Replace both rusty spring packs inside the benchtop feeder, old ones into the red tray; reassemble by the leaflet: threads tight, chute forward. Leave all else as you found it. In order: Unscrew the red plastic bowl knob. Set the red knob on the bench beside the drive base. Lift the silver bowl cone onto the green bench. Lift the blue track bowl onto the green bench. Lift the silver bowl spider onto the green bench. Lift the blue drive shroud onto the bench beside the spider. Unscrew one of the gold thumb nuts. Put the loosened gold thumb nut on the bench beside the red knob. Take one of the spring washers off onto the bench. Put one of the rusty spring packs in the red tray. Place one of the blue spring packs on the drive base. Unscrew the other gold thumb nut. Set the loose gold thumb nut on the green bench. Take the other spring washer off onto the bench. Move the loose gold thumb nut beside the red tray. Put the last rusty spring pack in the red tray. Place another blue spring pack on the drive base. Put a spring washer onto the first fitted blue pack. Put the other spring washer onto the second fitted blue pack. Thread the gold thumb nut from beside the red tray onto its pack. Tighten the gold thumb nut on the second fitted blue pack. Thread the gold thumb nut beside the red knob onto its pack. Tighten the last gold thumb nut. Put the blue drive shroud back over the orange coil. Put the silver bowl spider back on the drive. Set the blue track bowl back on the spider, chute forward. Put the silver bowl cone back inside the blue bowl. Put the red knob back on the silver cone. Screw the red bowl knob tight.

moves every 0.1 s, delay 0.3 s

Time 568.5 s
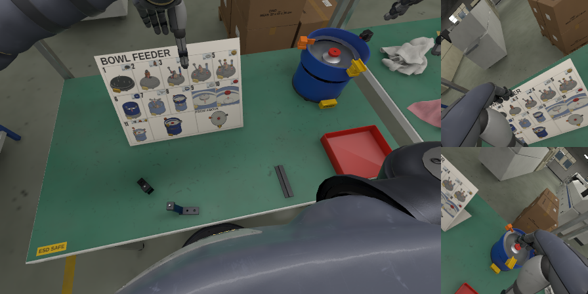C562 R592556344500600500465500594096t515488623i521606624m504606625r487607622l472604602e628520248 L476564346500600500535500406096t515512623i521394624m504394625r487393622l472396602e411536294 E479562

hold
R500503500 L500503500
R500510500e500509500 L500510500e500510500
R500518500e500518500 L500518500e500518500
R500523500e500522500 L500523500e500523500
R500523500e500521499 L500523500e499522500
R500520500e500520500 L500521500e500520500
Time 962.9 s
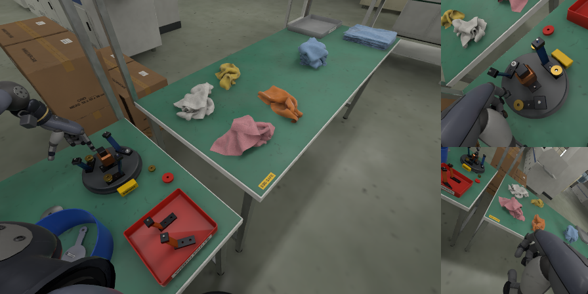C548 R608572285501600500444500583012t517528607i517566607m506544574r490540566l478539559e633546192 L377623357479594472428466439071t515512623i515395624m506457574r490460566l479461559e370547283 E520548

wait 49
L501497500t500498501i500502501
L505483499500501500500t500499500i500501500
L512467497501502499500t500495501i500503501
L528459494502505498500i500503501
L544459490503508498500t500493501i500508501
L555466488503510497500t500493501
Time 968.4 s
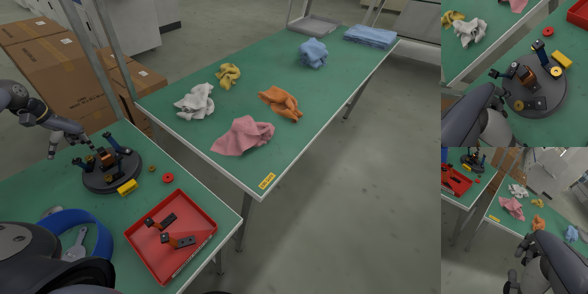C548 R608572285501600500444500583012t517528607i517566607m506544574r490540566l478539559e633546191 L379618356479594472428466440069t515510623i515396624m506457574r490460566l479461559e370545281 E520548

L561475487503511496500t500490500i500508500
L564483486503512495500t500495500
L565487486504512495500t500493500i500508500
L566490486504512495500t500499500i500502500
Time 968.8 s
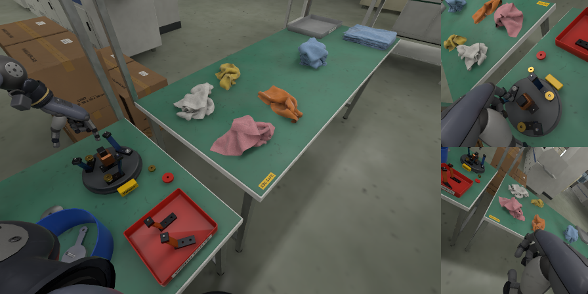C548 R608572285501600500444500583012t517528607i517566607m506544574r490540566l478539559e632546192 L398602353479596479419471448057t515503624i515404625m506457574r490460566l479461559e368541277 E520548

L566493486503512495500t500494500i500505500m500500499r500500499
L566495486502513494500t500497500m500500501r499500500
L566497486502513494500t500489500i500512500
L566499486503512494500t500489500i500512500m500500501
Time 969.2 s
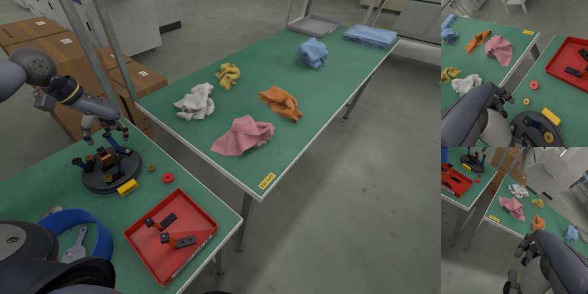C548 R608572285501600500444500583012t517528607i517566607m506544574r490540566l478539559e633546192 L427597347482598488410479462048t515496624i515411625m506457574r490460566l479461559e370544281 E520548

L565501486503512494500t500489500i500512500e520525534
L565502486502512494500t500491500e524525536
L565503486502512494500t500492500i500505500r501500500
L563505486502512494500t500502500
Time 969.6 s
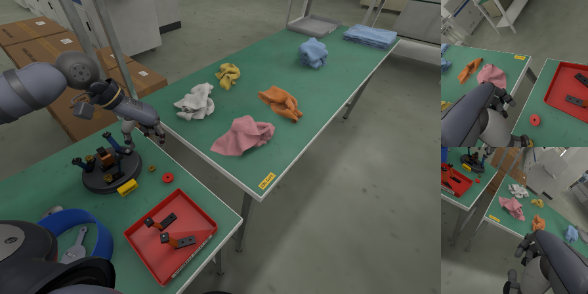C548 R608572285501600500444500583012t517528607i517566607m506544574r490540566l478539559e633546192 L455596341489599495403488479031t515485625i515423626m506457575r490460566l479461559e376555294 E520548

L558506487502511495500t501497499i501509499m500500498r500500499l500500499
L546506490501509496500t500498500i499503500m500500499r499500500l500501500
L532506493500506497500t500493499i500504499r500500499
L516504496500503498500t500498500i499498500m500500501r500500501
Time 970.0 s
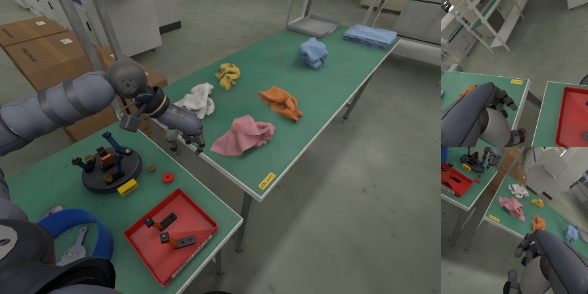C548 R608572285501600500444500583012t517528607i517566607m506544574r490540566l478539559e632546191 L483598335496600499400496497022t515480625i515429626m506457575r490460566l479461559e391566310 E520548

hold
hold
hold
hold
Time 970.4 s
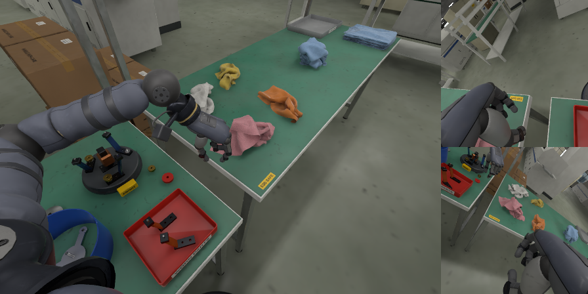C548 R608572285501600500444500583012t517528607i517566607m506544574r490540566l478539559e632546191 L495600332499600499400499505016t515475624i515432625m506457574r490460566l478461559e397570314 E520548

B500500504
B500500512
B500500522
B500500531
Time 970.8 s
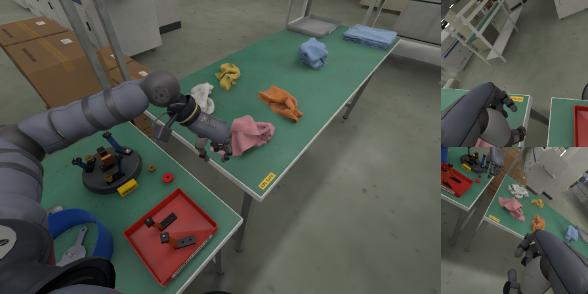C548 R608572285501600500444500583012t517528607i517566607m506544574r490540566l478539559e632546192 L495600332500600500400500505017t515476624i515431625m506457574r490460566l478461559e397570314 E520548

B500500539
R499500501 B500500546
R499500501 L499500500 B500500553
B500500559
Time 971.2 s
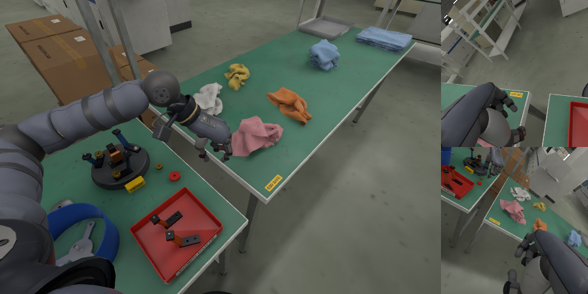C548 R608572285501600501444500583012t517528607i517566607m506544574r490540566l478539559e633546194 L495600332500600500400500505017t515476624i515431625m506457574r490460566l478461559e396570313 E520548

B500500565
L499500500 B500500571
B500500575
B500500578
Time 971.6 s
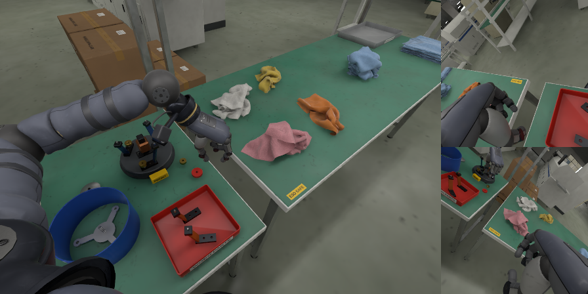C548 R608572285500600500444500583012t517528607i517566607m506544574r490540566l478539559e633546195 L495600332500600500400500505017t515476624i515431625m506457574r490460566l478461559e395570312 E520548

R499499500 B500500581
B500500583
B500500583
R500500500 B500500583
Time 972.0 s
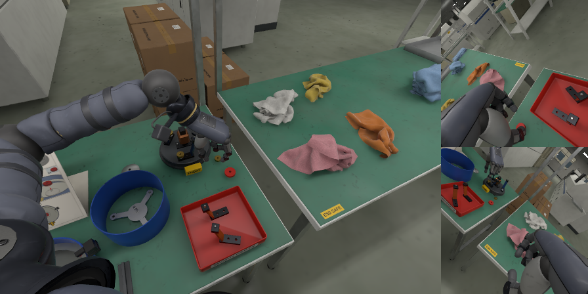C548 R608572285501600500444500583012t517528607i517566607m506544574r490540566l478539559e633546196 L495600332500600499400500505017t515476624i515431625m506457574r490460566l478461559e394570311 E520548

R500500500 B500500582
B500500579
B500500575
B500500572
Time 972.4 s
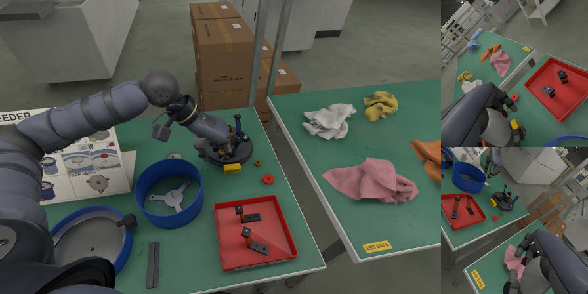C548 R608572286501600500444500583012t517528607i517566607m506544574r490540566l478539559e633546196 L495600332500600499400500505017t515476624i515431625m506457574r490460566l478461559e394570311 E520548

B500500567
B500500561
B500500554
R501500499 B500500547
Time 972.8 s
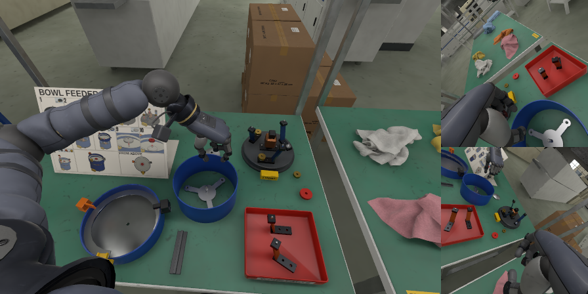C548 R608572286501600500444500583012t517528607i517566607m506544574r490540566l478539559e633546195 L495600332500600499400500505017t515476624i515431625m506457574r490460566l478461559e395570312 E520548

B500500540
B500500532
R500500499 B500500523
L501500500 B500500514
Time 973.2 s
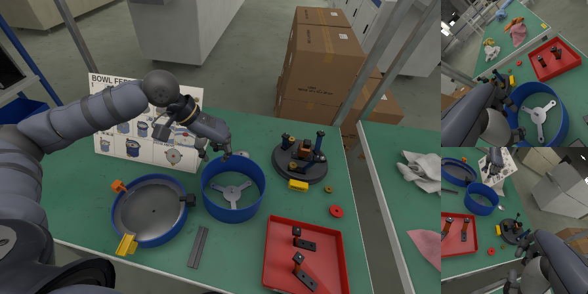C548 R608572286501600500444500583012t517528607i517566607m506544574r490540566l478539559e633546194 L495600332500600499400500505017t515476624i515431625m506457574r490460566l478461559e396570313 E520548

R501500498 L502500500
hold
hold
hold
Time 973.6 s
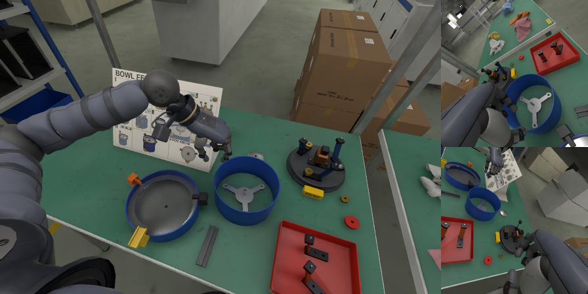C548 R608572285501600500444500583012t517528607i517566607m506544574r490540566l478539559e633546192 L495600332500600499400500505017t515476624i515431625m506457574r490460566l478461559e398570314 E520548

hold
Ri500500501
Rt501498503i499504506
Rt501488513i498516515
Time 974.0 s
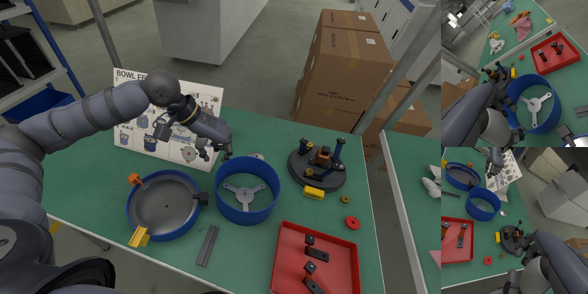C548 R608572285501600500444500583012t517528607i517566607m506544574r490540566l478539559e632546191 L495600332500600500400500505017t515476624i515431625m506457574r490460566l478461559e397570314 E520548

Rt500473517i497530516
Rt498466512i499533509
Rt499472504
Rt498485499i501509498
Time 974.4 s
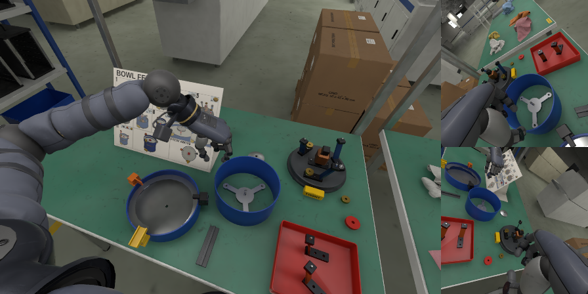C548 R608572285501600500444500583024t518521615i515577619m506544574r490540566l478539559e632546191 L495600332500600500400500505017t515476624i515431625m506457574r490460566l478461559e397570314 E520548

hold
hold
Ri500503499
hold
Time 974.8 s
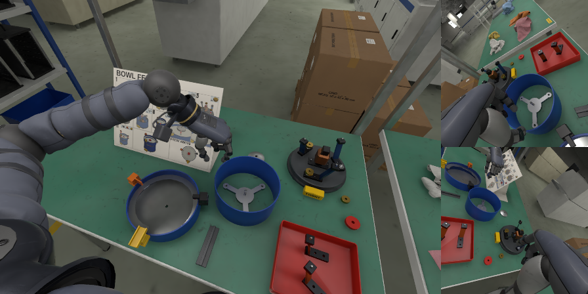C548 R608572285501600500444500583070t516489623i515604624m506544574r490540566l478539559e632546191 L495600332500600500400500505017t515476624i515431625m506457574r490460566l478461559e398570314 E520548

hold
hold
R498510511499506502500t499506502i500498501
R497521523497512505500t499511503i500494502m500500498r500500499l501501499
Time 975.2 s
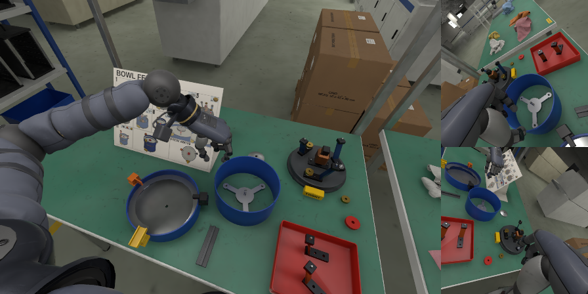C548 R608572285501600500444500583070t516488623i515603625m506544574r490540566l478539559e632546191 L495600332500600500400500505017t515476624i515431625m506457574r490460566l478461559e398570314 E520548

R496533533496517507500t500507501i500497501m499500500r499500500l501500500
R496542537496519508500t500511500i500490500
R495547538497520508500i500491500m500500501r500500501
R495548537498520508500t500508499i500491499
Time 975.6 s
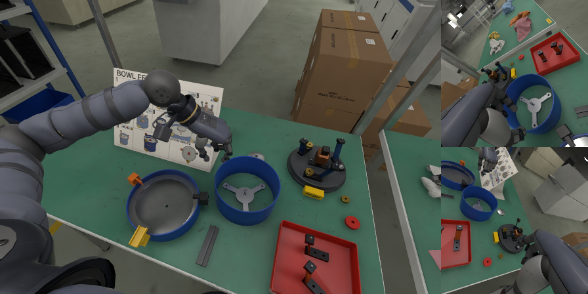C548 R607578292496600498454500589062t515495625i515600626m506544573r490540566l479539559e634548198 L495600332500600500400500505017t515476624i515431625m506457574r490460566l478461559e398570315 E520548

R496550535499520508500t500510500i500490500
R496551534500519508500t500511500i500489500
R496553532501518508500t500511500i500488500e499515525
R496554529501517507500t500510500i500490500
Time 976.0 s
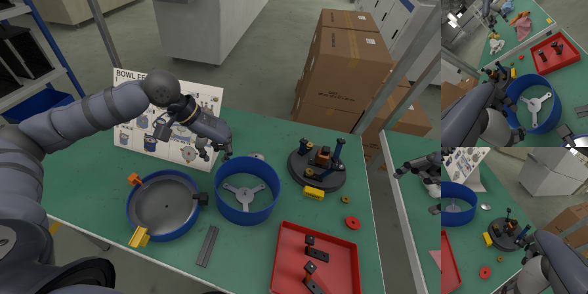C548 R604598308482598496481501598046t515505624i515589625m506544574r490540566l479539560e635553210 L495600332500600500400500505017t515476624i515431625m506457574r490460566l478461559e398570314 E520548

R497554525501514506500t500501500i500497500r500500499
R497554521501512505500t500505499i500494499m500500497r500500497l500500498
R498548514501509503500t500502500i500498500m500499500r499500500l500501500
R499539507501505502500t500503499i500495499m500499500r499500500
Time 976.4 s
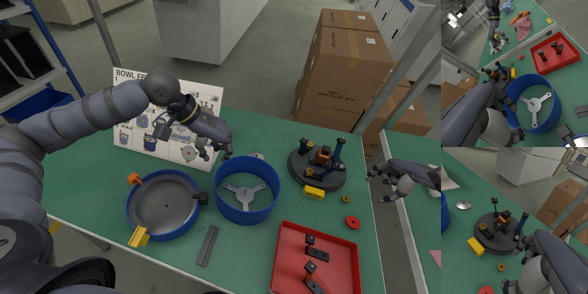C548 R602620321470595502507500600027t515518625i515576626m506544574r490540566l479539560e634560221 L495600332500600500400500505017t515476624i515431625m506457574r490460566l478461559e398570314 E520548

R500522503t500501500i500501500m500500502r500500502l500500501
hold
R500500500
hold
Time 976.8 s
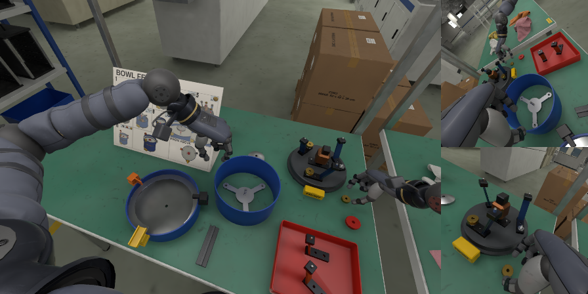C548 R601639326466594505517501599022t515520624i515572625m506543574r489540566l479540559e632568226 L495600332500600500400500505017t515476624i515431625m506457574r490460566l478461559e398570314 E520548

R500501500
R500508500500500499500
R500514499
R500515499
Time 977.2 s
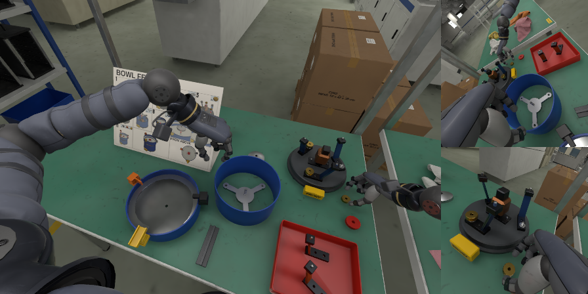C548 R601640327466594506517500599023t515521624i515574625m506544574r490540566l479539559e632568226 L495600332500600500400500505017t515476624i515431625m506457574r490460566l478461559e398570314 E520548

R500511500500501500500
R500506500
R500501500
hold
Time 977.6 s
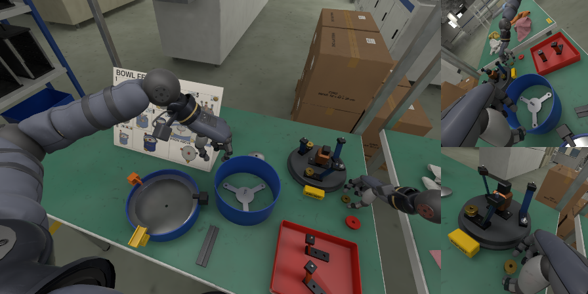C548 R601645326467594506517500599023t515521624i515574625m506544574r490540566l479539559e631571227 L495600332500600499400500505017t515476624i515431625m506457574r490460566l478461559e398570314 E520548

Rt500503500i500497500
Rt500504500i500496500
hold
Rt499504500i499496500
Rt499503500i499496500
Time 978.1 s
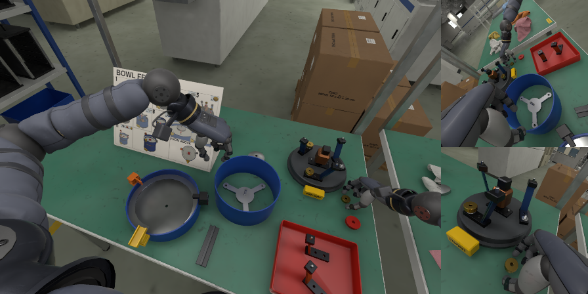C548 R601646327467594506518500598022t516521624i515572625m506544574r490540566l479539559e631571227 L495600332500600500400500505017t515476624i515431625m506457574r490460566l478461559e398570314 E520548

Rt499504500i500496500
Ri500495500
Rt500504500
Rt500504500i500495500
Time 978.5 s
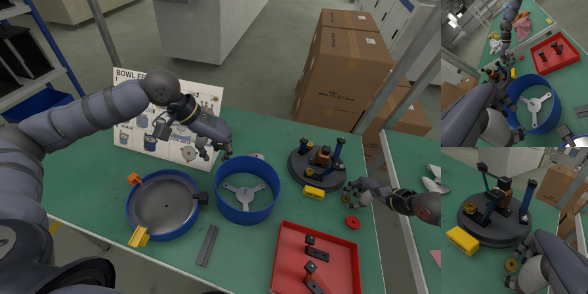C548 R601646327467594506518500598015t515525624i515568625m506544574r490540566l479539559e631571227 L495600332500600500400500505017t515476624i515431625m506457574r490460566l478461559e398570314 E520548

Rt500501500i500499500
Rt500506498i501493498m500500499r500500499l500500499
Rt501513496i502487496m500500497r500500497l501500497
Rt501517495i503483494
Rt501514496i502487496m500500497r500500497
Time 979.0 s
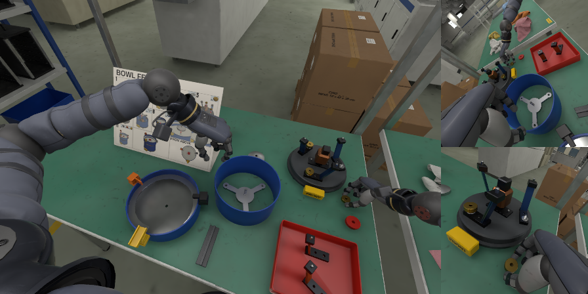C548 R601646327467594506518500598012t515528625i515565626m506544574r490540566l479539559e631571227 L495600332500600500400500505017t515476624i515431625m506457574r490460566l478461559e398570314 E520548

Rt500509498i501491498m500500497r500500497l501500497
Rt500507499i501493499m500500497r500500497
Ri501493498m500500497r500500497
Rm500500497r500500497l500500498
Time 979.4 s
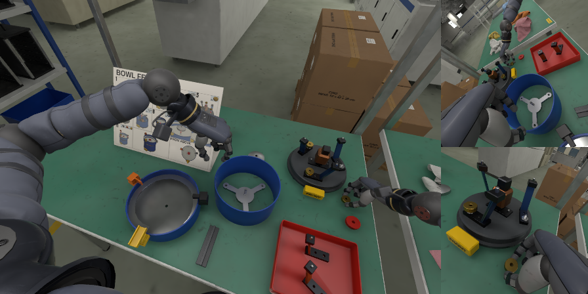C548 R601646327467594506518500598010t515529624i515563625m506544571r490540563l479539557e631571227 L495600332500600500400500505017t515476624i515431625m506457574r490460566l478461559e398570314 E520548

Rm500500497l500501498
hold
Rm500500497r500501499l500501499
hold
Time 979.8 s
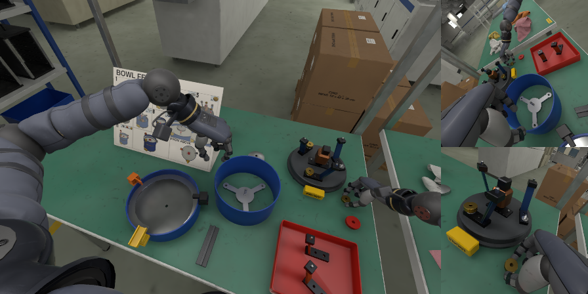C548 R601646327467594506518500598010t515528624i515564625m507544567r490540559l479539554e631571227 L495600332500600500400500505017t515476624i515431625m506457574r490460566l478461559e398570314 E520548

R500500500
R500495500m500501499r499501499l500501499
R500488501
R500478504
R500471507t501508498r500502499
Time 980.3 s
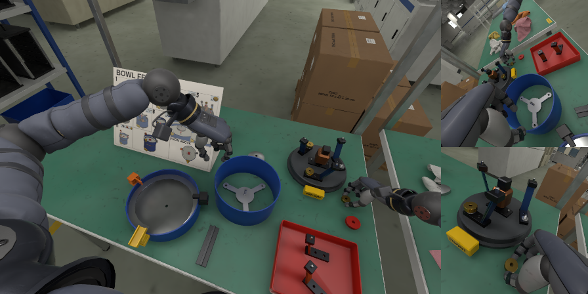C548 R601645326467594506518500598011t515528624i515564625m507544564r491540558l479540552e631570227 L495600332500600500400500505017t515476624i515431625m506457574r490460566l478461559e398570314 E520548

R501467518500499500500e500488512
R503465531500498500500e497489523
R504472542500497500500e493493533
R504481546500497500500
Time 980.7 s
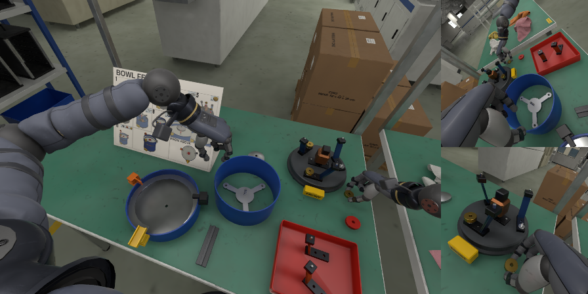C548 R601636329467594506518500598011t515528624i515564625m507545563r490542557l478541551e632567229 L495600332500600500400500505017t515476624i515431625m506457574r490460566l478461559e398569314 E520548

R503495540500497500500i501492498
R502506530t501510497i501490497
R501508516t502512497i502489497
Rt502513496i502487496r500500499
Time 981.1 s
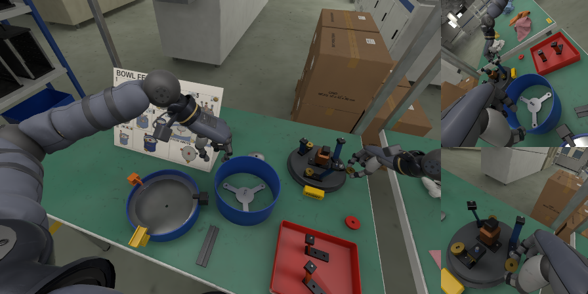C548 R603625346466594505514500599011t515529624i515564625m507545563r490543557l478541551e627566244 L495600332500600500400500505017t515476624i515431625m506457574r490460566l478461559e398570314 E520548

Rt502511497i502488497m500500499
R501500499t501507498i501493498
hold
Rm500500501
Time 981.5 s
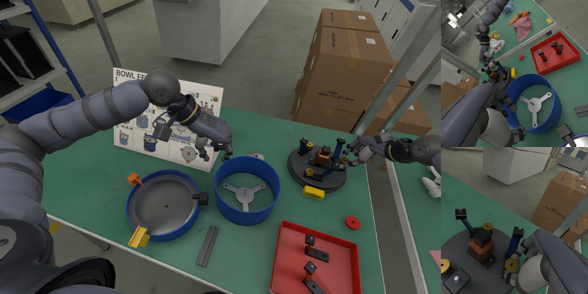C548 R603628352466594504513500599010t516529624i515564625m507545563r490543556l478541551e625568248 L495600332500600500400500505017t515476624i515431625m506457574r490460566l478461559e397570314 E520548

R501503500
R501506500
R501507500
R500506500
